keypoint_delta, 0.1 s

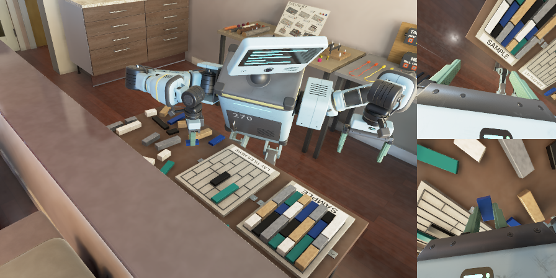R -26 765 1068, 1 100 1, -18 -1 98, 27. L 517 582 787, 0 100 0, -93 0 36, 110. Base. Camera 842, 3 58 82, 100 -6 0

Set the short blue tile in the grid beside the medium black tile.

R524500482505499506494500491 L500500500
